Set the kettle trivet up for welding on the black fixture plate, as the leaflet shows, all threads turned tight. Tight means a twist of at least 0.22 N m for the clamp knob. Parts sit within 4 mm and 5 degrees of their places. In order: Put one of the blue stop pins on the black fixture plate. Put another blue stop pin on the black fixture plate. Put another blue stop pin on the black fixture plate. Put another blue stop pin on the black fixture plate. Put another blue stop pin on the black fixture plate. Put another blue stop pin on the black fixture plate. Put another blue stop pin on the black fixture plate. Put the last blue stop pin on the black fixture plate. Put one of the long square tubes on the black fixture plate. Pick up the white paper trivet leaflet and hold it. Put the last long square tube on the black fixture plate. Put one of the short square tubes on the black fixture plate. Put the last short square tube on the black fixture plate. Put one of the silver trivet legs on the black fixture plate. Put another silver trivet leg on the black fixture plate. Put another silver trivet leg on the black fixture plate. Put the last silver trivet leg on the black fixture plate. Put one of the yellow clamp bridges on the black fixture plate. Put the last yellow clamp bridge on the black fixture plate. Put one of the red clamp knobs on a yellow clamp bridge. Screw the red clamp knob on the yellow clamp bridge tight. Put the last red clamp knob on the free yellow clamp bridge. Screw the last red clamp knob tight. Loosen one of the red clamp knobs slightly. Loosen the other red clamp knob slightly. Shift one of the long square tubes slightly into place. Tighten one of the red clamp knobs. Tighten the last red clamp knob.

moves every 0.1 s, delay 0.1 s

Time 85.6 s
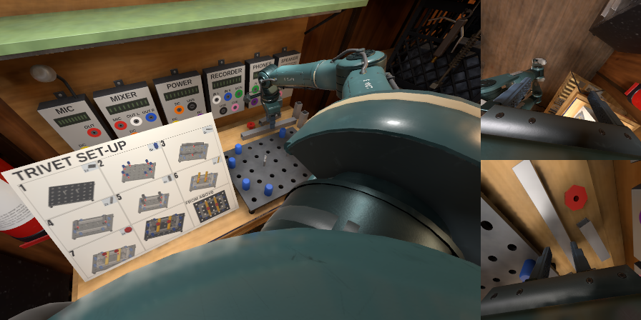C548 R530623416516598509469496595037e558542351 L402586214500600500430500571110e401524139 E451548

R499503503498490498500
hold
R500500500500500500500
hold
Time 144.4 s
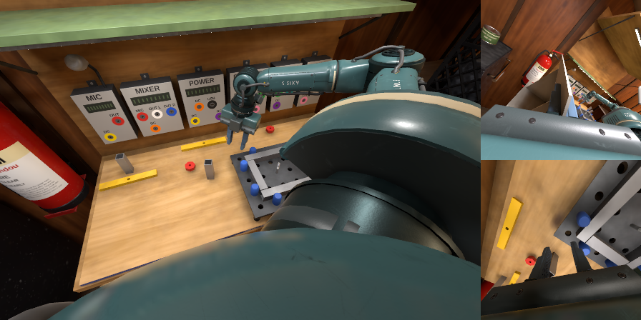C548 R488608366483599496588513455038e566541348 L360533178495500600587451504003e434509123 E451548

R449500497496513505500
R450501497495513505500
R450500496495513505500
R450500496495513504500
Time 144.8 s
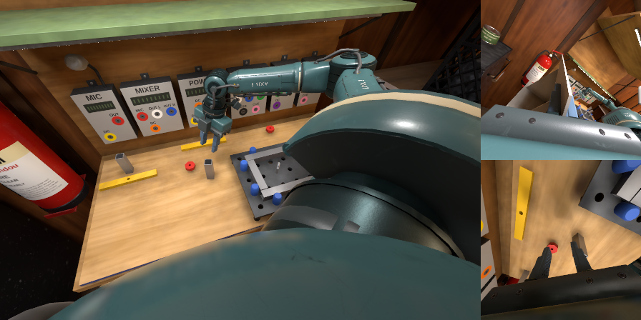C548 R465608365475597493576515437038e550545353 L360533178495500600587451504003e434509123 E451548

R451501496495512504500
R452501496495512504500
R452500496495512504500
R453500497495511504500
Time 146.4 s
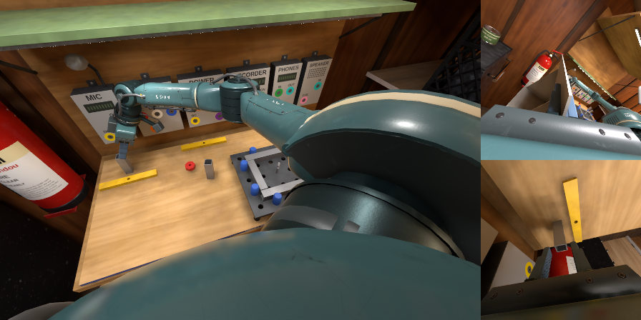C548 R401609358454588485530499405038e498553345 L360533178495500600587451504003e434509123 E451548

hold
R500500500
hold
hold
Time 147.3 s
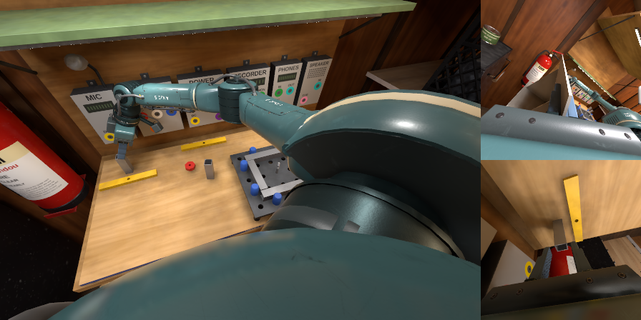C548 R400609359454588485530500405038e497554345 L360533178495500600587451504003e434509123 E451548

R494513497
R492516497
R492516498
R493513498
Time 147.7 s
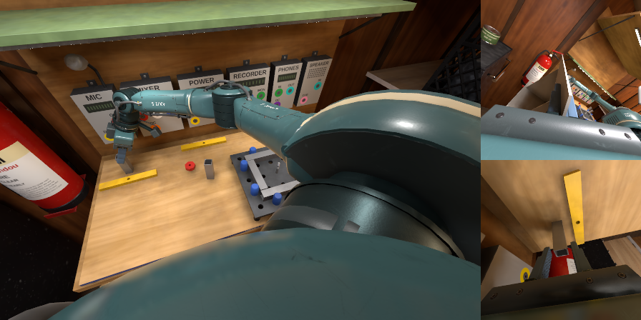C548 R397615357454588485530500405038e493556342 L360533178495500600587451504003e434509123 E451548

R495508499
R498504499500500500462
hold
hold
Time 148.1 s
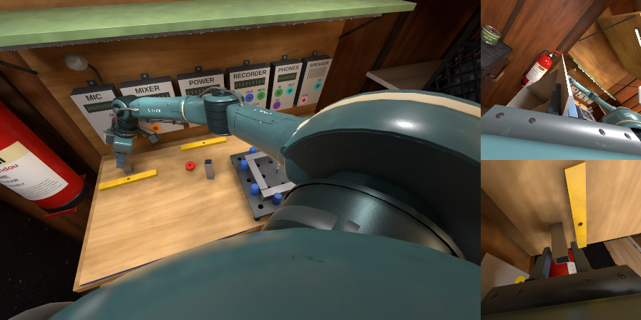C548 R395619357454588485530499405029e490558340 L360533178495500600587451504003e434509123 E451548

R500500501
R500499501
R500493500
R503485500
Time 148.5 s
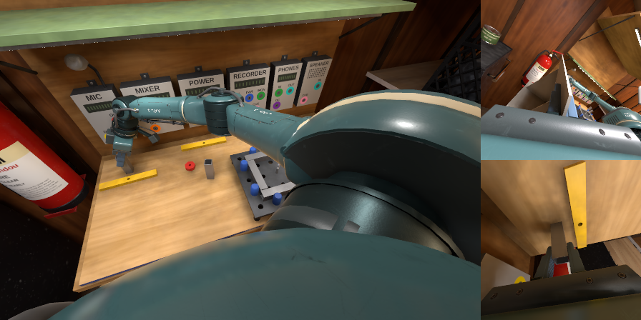C548 R395619357454588485530499405025e490557340 L360533178495500600587451504003e434509123 E451548

R516480501
R531478501500500499500
R545479502e550488526
R553479501500499498500e555486523
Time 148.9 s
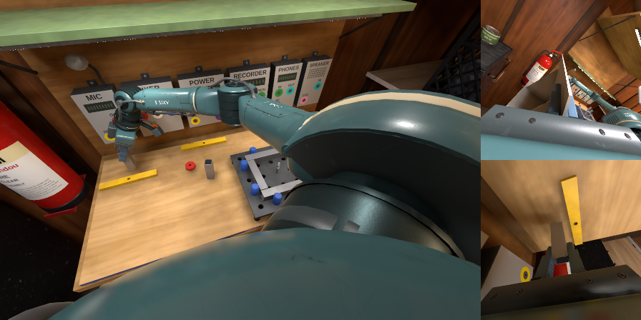C548 R402611357455588486530500405025e500554346 L360533178495500600587451504003e434509123 E451548

R559480501e558486519
R561482501499500498500
R562484502499500497500
R562484502
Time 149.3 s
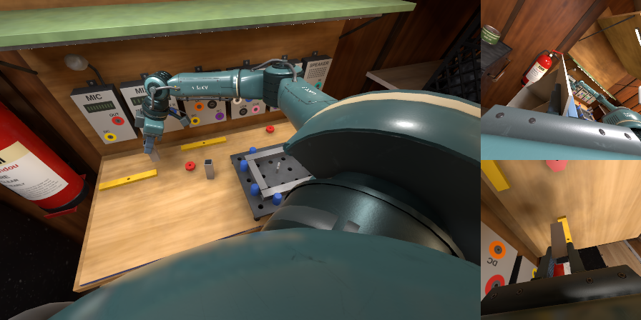C548 R427603358457589486530500405025e525549354 L360533178495500600587451504003e434509123 E451548

R563486501500499498500
R563488501500499498500
R564490501500499498500
R564493501500499498500
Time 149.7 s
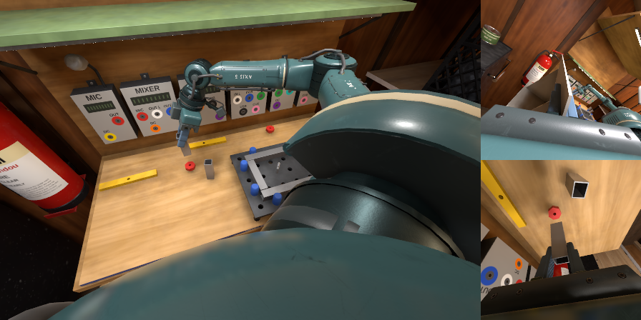C548 R454597359460590486530499405025e551544353 L360533178495500600587451504003e434509123 E451548

R564496500
R563499500
R562502499
R560505498499499501500
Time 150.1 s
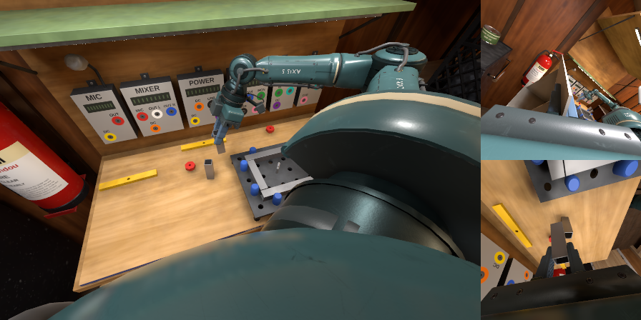C548 R482595359461591487531499405025e575538343 L360533178495500600587451504003e434509123 E451548

R554509497499499503500
R546512496500500503500
R534514495500500504500e521492475
R522514495499500504500
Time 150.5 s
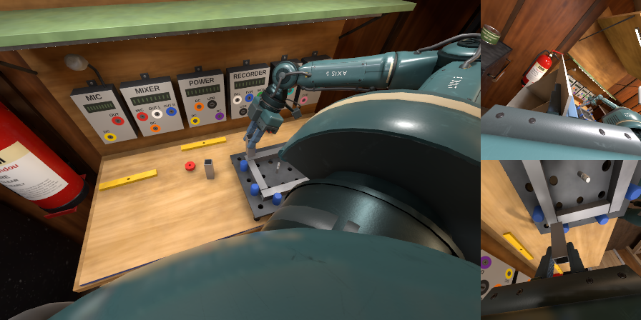C548 R508600358458589486532500405025e593530325 L360533178495500600587451504003e434509123 E451548

R511508498
hold
R500500500500500500500
hold
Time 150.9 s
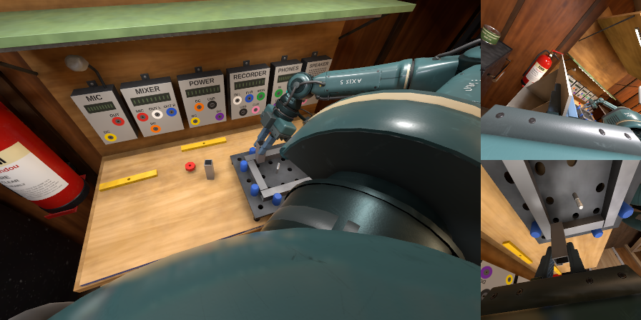C548 R512603357455588485532500405025e595530323 L360533178495500600587451504003e434509123 E451548

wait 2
R499501500
R499503499
R499507499
R500511500
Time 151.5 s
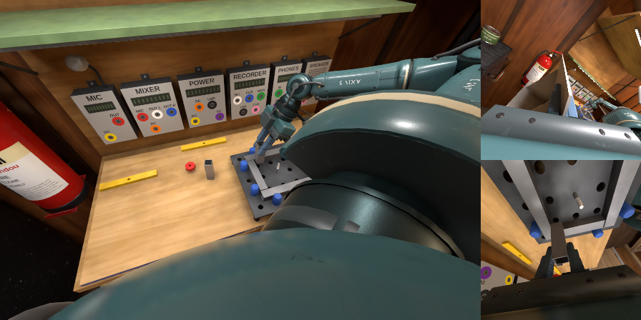C548 R511604356455588485532500405025e594530324 L360533178495500600587451504003e434509123 E451548

R500515501
R499516500
R499511500
R500505500
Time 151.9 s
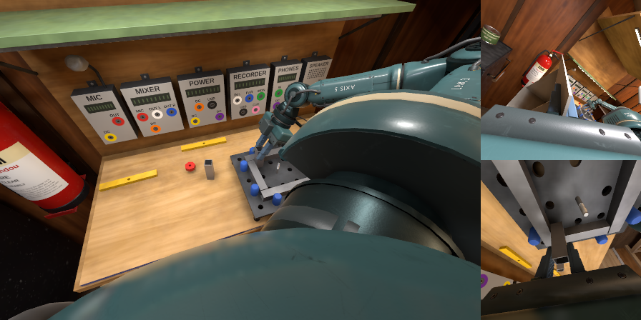C548 R511611356455588485532500405025e593531326 L360533178495500600587451504003e434509123 E451548

R501502500
hold
hold
R500500500
hold
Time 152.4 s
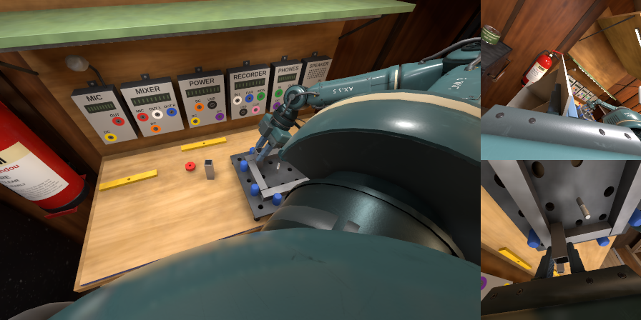C548 R511611357455588485532500405025e593531327 L360533178495500600587451504003e434509123 E451548

hold
hold
R500500500500500500514
hold
hold
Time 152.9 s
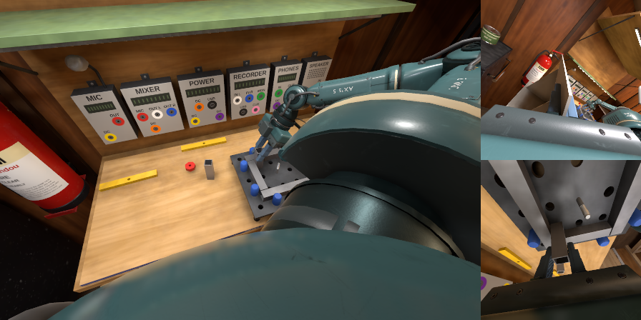C548 R511611357455588485532500405035e593531326 L360533178495500600587451504003e434509123 E451548

hold
hold
R501498500
R508496502500500499500
R525494508501500497500
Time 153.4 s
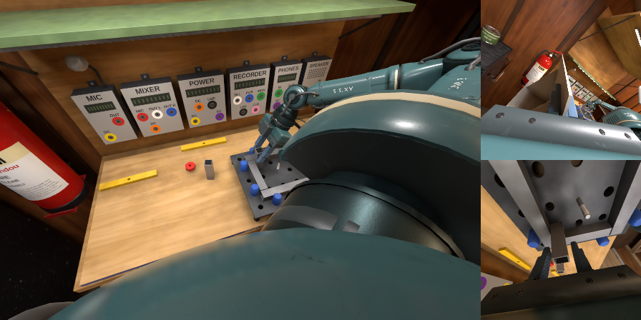C548 R511611357455588485532500405039e593530326 L360533178495500600587451504003e434509123 E451548

R541495514502500496500
R548497517503499495500
R549499518504499494500
R547500518504499494500e509497485
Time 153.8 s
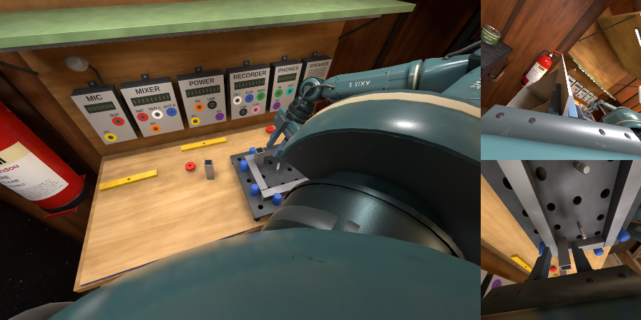C548 R527609362460591487532501405039e597527320 L360533178495500600587451504003e434509123 E451548

R544500518503498494500
R539500518502498494500
R535501519501499494500
R531501519501500494500
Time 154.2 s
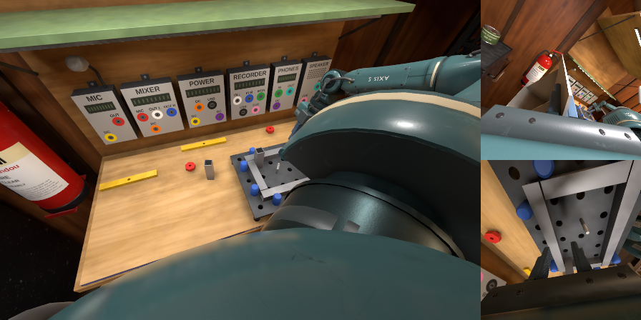C548 R546609370468594491535502406039e599526316 L360533178495500600587451504003e434509123 E451548

R528500520501500494500
R525500520501499494500
R524501520502499494500e496506508
R523501520502500494500
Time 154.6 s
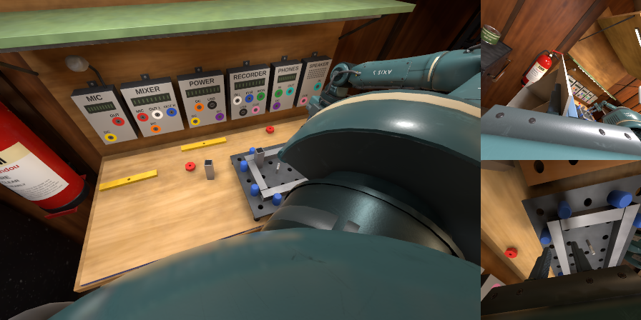C548 R559609379477597492536501407039e598526319 L360533178495500600587451504003e434509123 E451548

R522500520501500495500
R521500521501499495500
R520501521502499495500
R520501520502499495500
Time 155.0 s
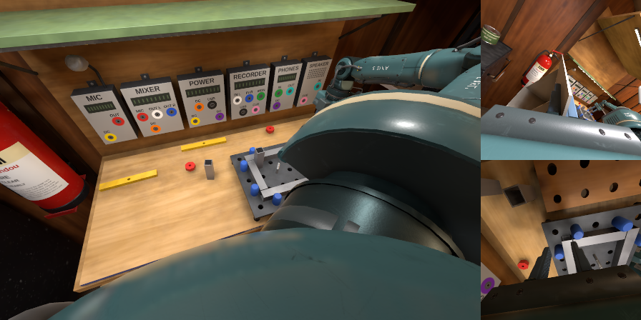C548 R568609388485599493536499407039e595528323 L360533178495500600587451504003e434509123 E451548

R519500519502499495500
R518499519503499495500
R517499518503499496500
R516500517502499496500
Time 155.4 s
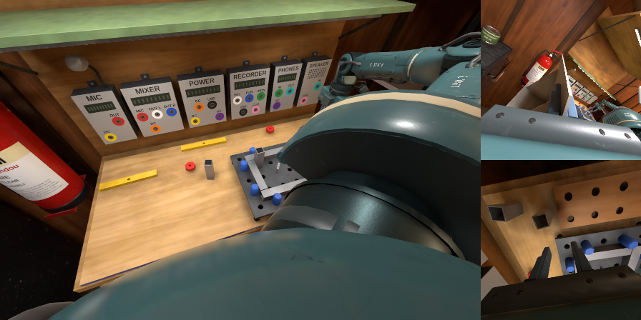C548 R577609396492600497538500407039e592530327 L360533178495500600587451504003e434509123 E451548

R516501515501499496500
R514503514501499497500
R511503512502499497500
R509503509
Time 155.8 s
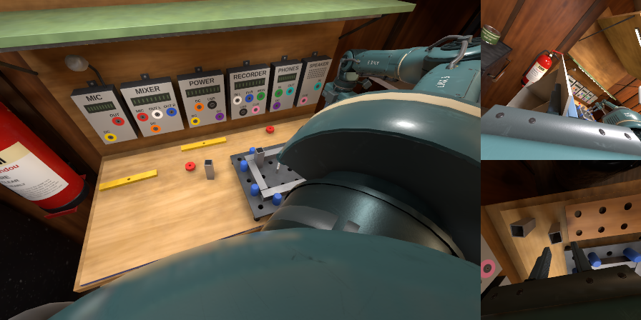C548 R584609404498600499539500408039e588533332 L360533178495500600587451504003e434509123 E451548

R507502507501500499500
hold
R500500501500500499500
R500500500
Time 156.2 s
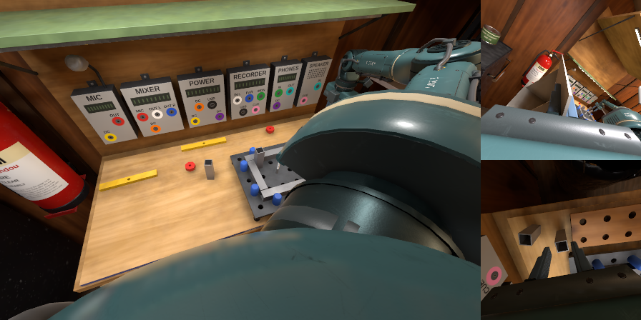C548 R586610406499600500540500408039e586534334 L360533178495500600587451504003e434509123 E451548

hold
hold
R500501498
R500503497
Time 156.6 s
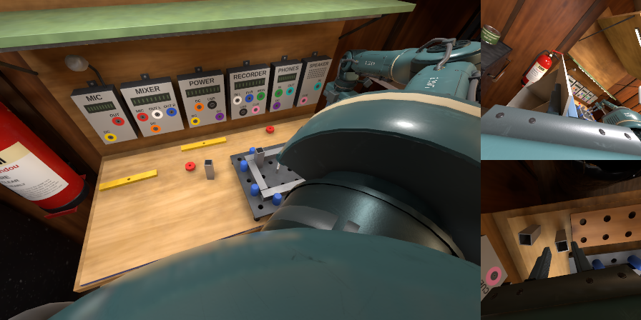C548 R586610406500600500540500408039e586533334 L360533178495500600587451504003e434509123 E451548

R500509498
R500515500
R500519501
R500520500
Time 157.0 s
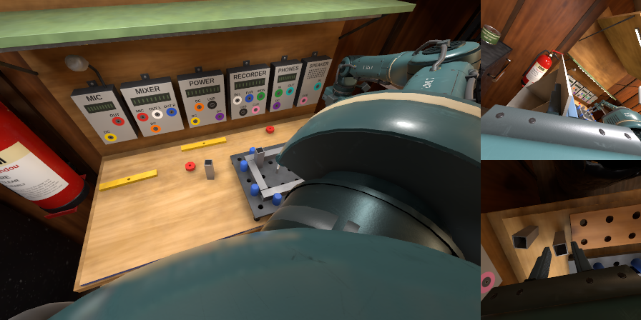C548 R586616405500600500540500408039e585535335 L360533178495500600587451504003e434509123 E451548

R500514500
R500506500
hold
hold
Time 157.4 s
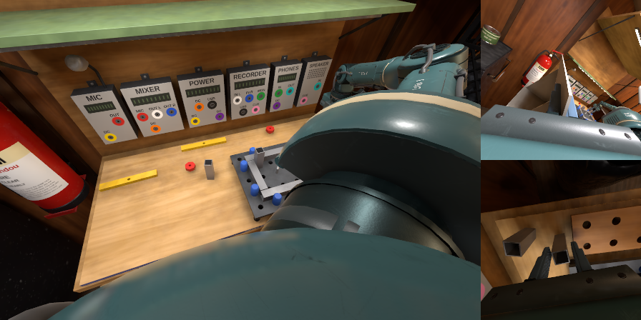C548 R586620405500600500540500408039e584536336 L360533178495500600587451504003e434509123 E451548

R500500500500500500461
hold
hold
hold
hold
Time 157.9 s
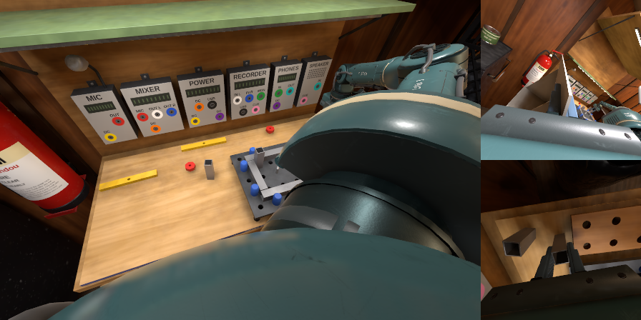C548 R586620405500600500540500408025e584536336 L360533178495500600587451504003e434509123 E451548

hold
R500499500
R500493500
R499484499
R491476491
R482470481499501501500e521488478
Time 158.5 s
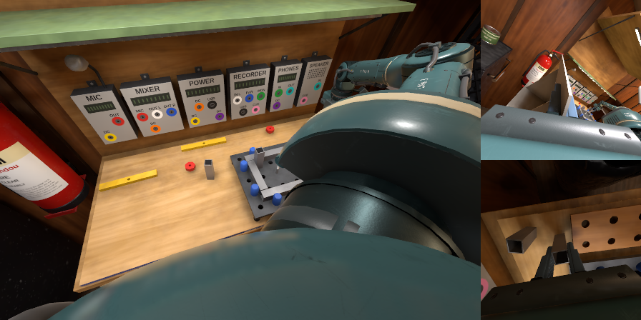C548 R586615405500600500540500408025e587533333 L360533178495500600587451504003e434509123 E451548

R475467473498503501500
R470469468498503501500
R468475464498503500500
R468481462498503500500
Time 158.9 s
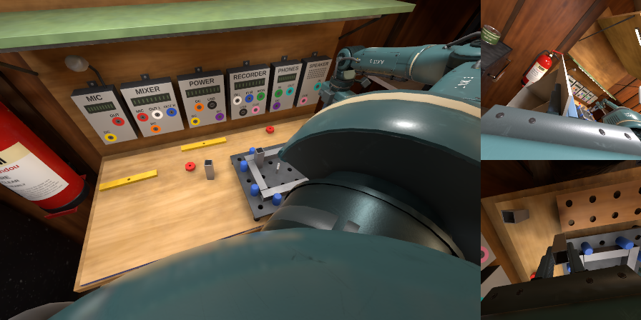C548 R574602393500600498536499407025e596527322 L360533178495500600587451505003e434509123 E451548

R470491463499503501500
R475502466500503501500e508494485
R482512472501502500500e507497487
R488517478502501500500
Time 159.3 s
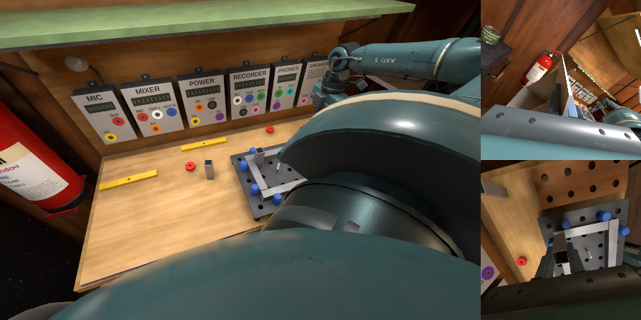C548 R563599379499600498533498405025e599524316 L360533178495500600587451504003e434509123 E451548

R494512488
R498504496
hold
hold
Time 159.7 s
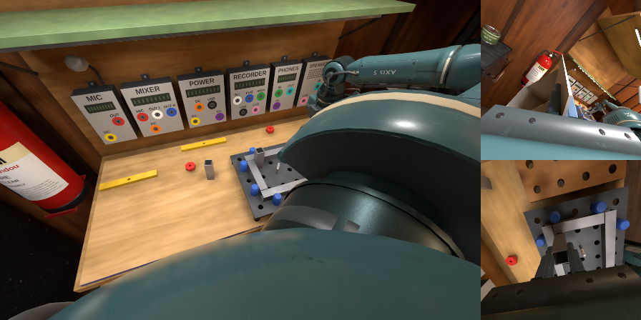C548 R560604373500600500532500405025e600523314 L360533178495500600587451504003e434509123 E451548

hold
R499500499
R498503498500500499500
R499507499
R500511500
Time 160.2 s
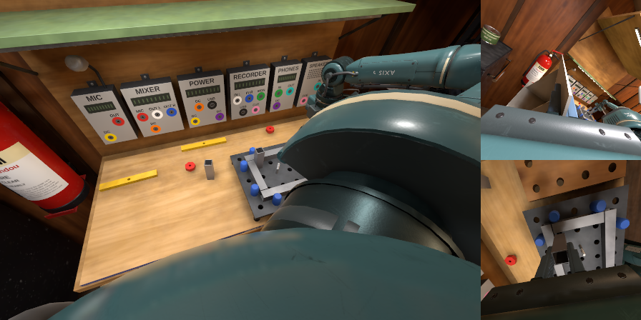C548 R559605372500600500532500405025e600523315 L360533178495500600587451504003e434509123 E451548

R500515501
R500516501
R501511500
R501505500
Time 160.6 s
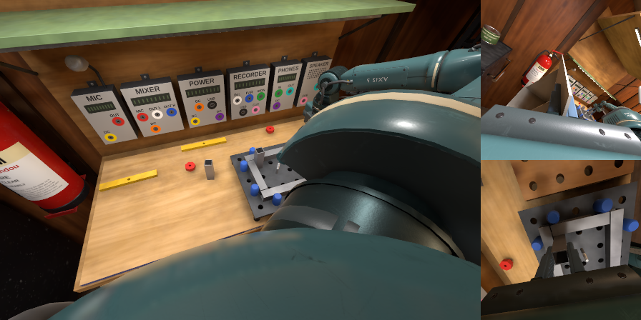C548 R559611373500600500532500405025e599524317 L360533178495500600587451504003e434509123 E451548

hold
hold
hold
R500500500
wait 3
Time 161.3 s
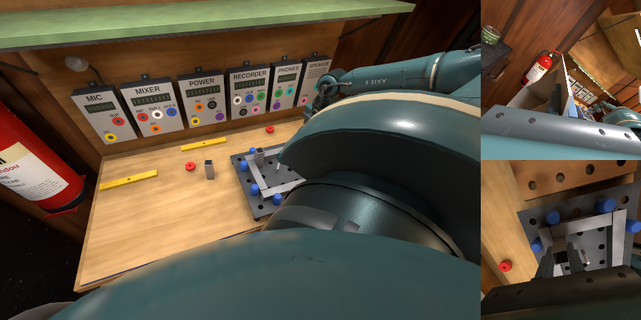C548 R559612373500600500532500405025e599524317 L360533178495500600587451504003e434509123 E451548

R500500500500500500515
hold
hold
hold
hold
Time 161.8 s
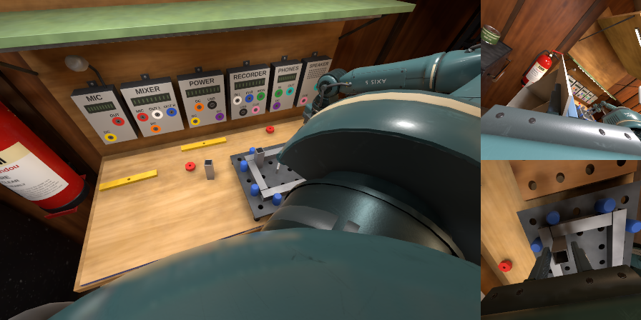C548 R559612373500600500532500405040e599524317 L360533178495500600587451504003e434509123 E451548

R501498500
R497495499
R488492495500499500500
R480492493500497501500
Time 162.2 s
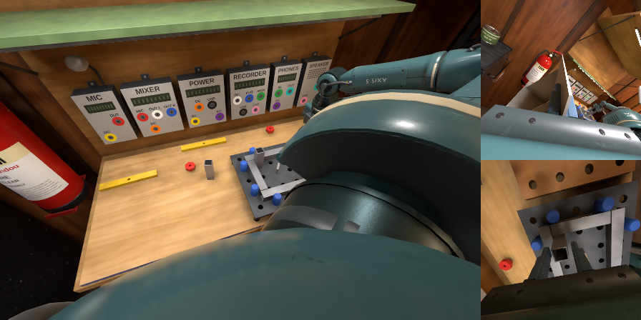C548 R557610372500600500532500405040e599524317 L360533178495500600587451504003e434509123 E451548

R475493493500494501500
R471495495500491501500
R468497499500489501500
R467498502500488500500
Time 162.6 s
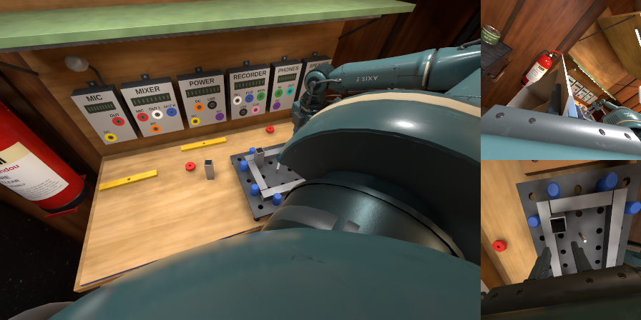C548 R546607370499600500542501409040e597524319 L360533178495500600587451504003e434509123 E451548

R466498503500486500500
R465499504500484500500
R465499504500484500500
R464500503499483500500
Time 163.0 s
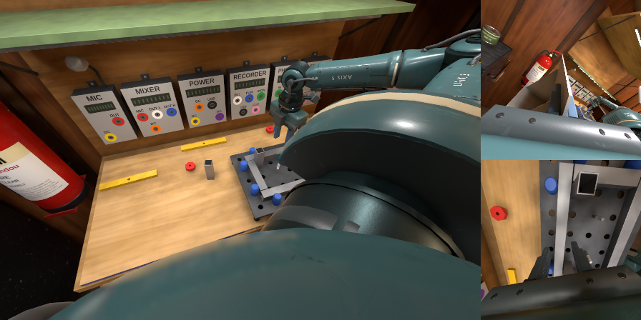C548 R529606371499600500563500423040e589530330 L360533178495500600587451504003e434509123 E451548

R463500502498482501500
R463501501498482501500
R463501498498483500500
R463501495498483500500
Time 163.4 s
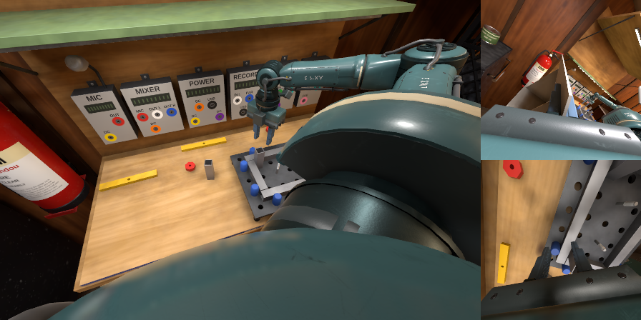C548 R515607371499600497580499440040e582535338 L360533178495500600587451504003e434509123 E451548

R463502492497483501500
R464502489497484501500
R464502487497485502500e474508514
R466503486496485502500
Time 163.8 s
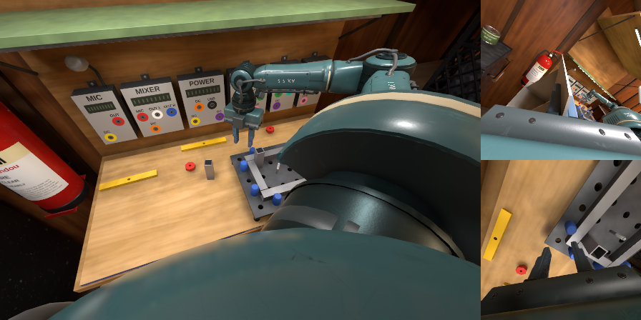C548 R498607367500600492593497462040e570541345 L360533178495500600587451504003e434509123 E451548

R467503485496486501500
R469503484496487501500
R471502484496488502500
R474502484496489502500
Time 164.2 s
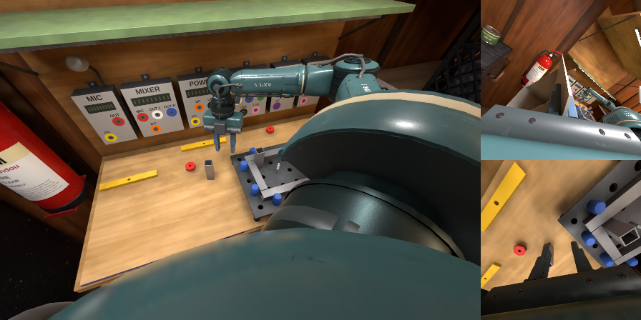C548 R482609359500599485599498485040e556546351 L360534178495500600587451504003e434509123 E451548

R477503486497490502500
R480502488497492502500
R484502490497494501500
R489502493498496501500
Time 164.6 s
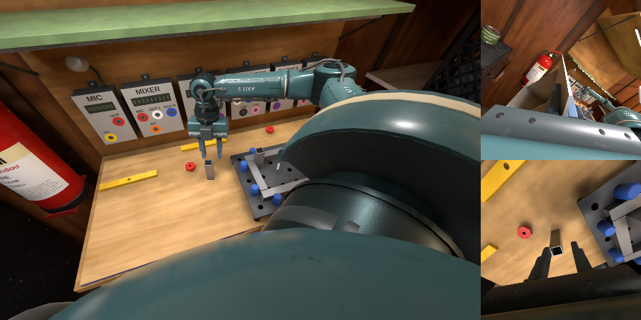C548 R474610354500598481600500497040e549549353 L360534178495500600587451504003e434509123 E451548

R494501496
hold
hold
hold
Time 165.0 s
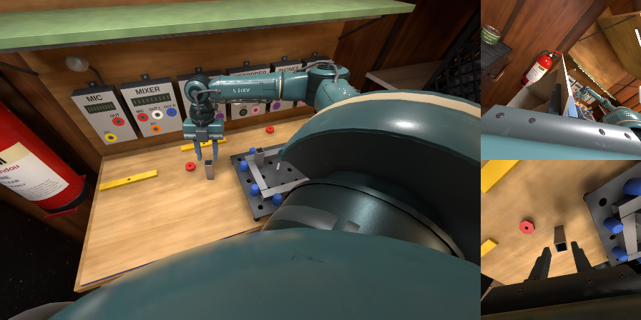C548 R471610353499598480600500500040e546550353 L360534178495500600587451504003e434509123 E451548

hold
R501501499500499500500
R501503499500498500500
R500509498
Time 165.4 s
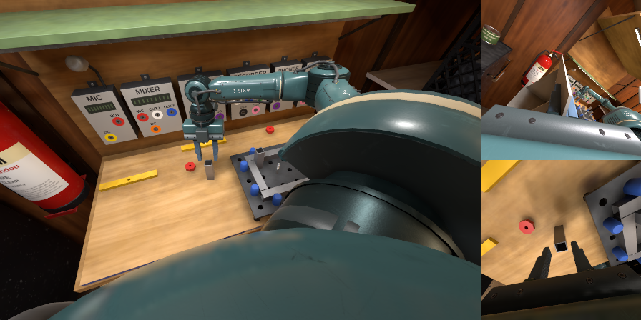C548 R472611353500598480600500501040e547550353 L360534178495500600587451504003e434509123 E451548

R500515497
R500519496
R500520496
R500514497
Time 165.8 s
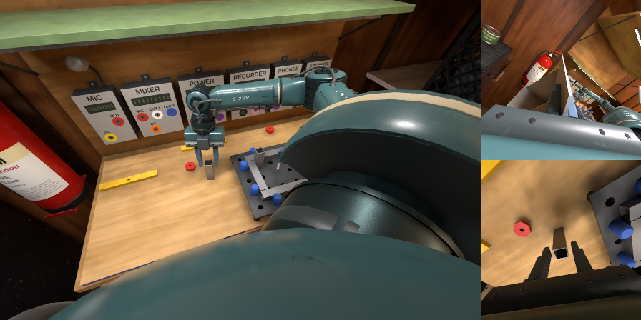C548 R472617351500598480600500501040e546552353 L360534178495500600587451504003e434509123 E451548

R500506499
hold
hold
R500500500500500500460
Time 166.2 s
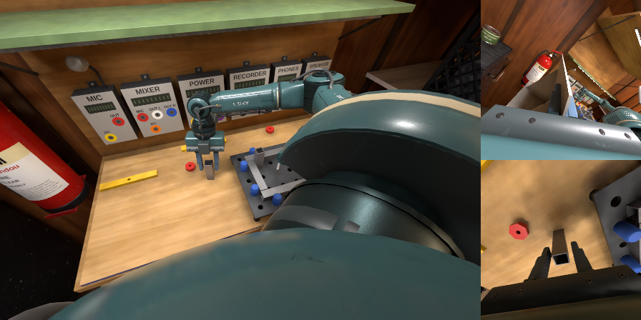C548 R472620351500598480600500501040e546553353 L360534178495500600587451504003e434509123 E451548

hold
hold
hold
R500499500
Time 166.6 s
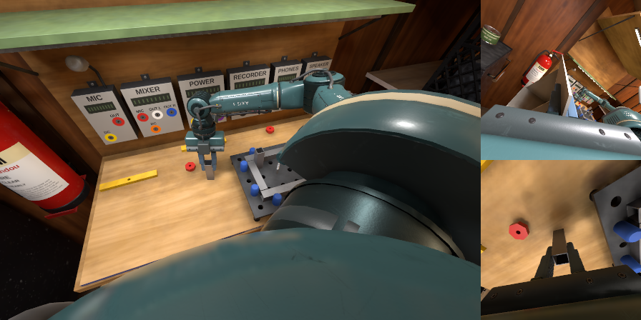C548 R472620351500598480600500501025e546553353 L360534178495500600587451504003e434509123 E451548

R500492500
R502484499
R511478496500498500500
R522475493500496500500
